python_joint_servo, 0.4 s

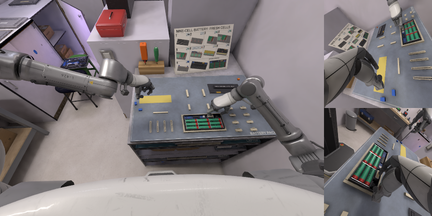R joints 9 48 -12 118 77 -91 -51, 466 -331 51, -3 -12 -99, 4 99 -12, 27, tips 15 22 122, 16 83 127, 7 47 80, -11 43 71. L joints 80 57 -103 125 40 -31 51, 545 66 146, 0 0 -100, -51 86 0, 10, tips 17 -32 122, 18 -69 124, 7 -47 80, -11 -43 71. Torso joints 826. Base. Camera 126 -5 661, 55 -2 -84, -4 -100 0
right.servo_j([0.161, 0.836, -0.202, 2.053, 1.348, -1.583, -0.885])
right.gripper.move(0.027)
right.move_thumb(0.015, 0.022, 0.122)
right.move_index(0.016, 0.083, 0.127)
right.move_middle(0.007, 0.047, 0.080)
right.move_ring(-0.011, 0.043, 0.071)
left.servo_j([1.392, 1.003, -1.802, 2.176, 0.702, -0.549, 0.892])
left.gripper.move(0.010)
left.move_thumb(0.017, -0.032, 0.122)
left.move_index(0.018, -0.069, 0.124)
left.move_middle(0.007, -0.047, 0.080)
left.move_ring(-0.011, -0.043, 0.071)
torso.move(0.826)
base.move(0.000, 0.000, 0.000)

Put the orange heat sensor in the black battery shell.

right.servo_j([0.161, 0.837, -0.203, 2.055, 1.348, -1.584, -0.883])
right.gripper.move(0.025)
right.move_thumb(0.015, 0.023, 0.122)
right.move_index(0.017, 0.080, 0.124)
right.move_ring(-0.011, 0.044, 0.071)
left.move_thumb(0.016, -0.032, 0.122)
left.move_index(0.018, -0.070, 0.124)
left.move_ring(-0.011, -0.043, 0.072)
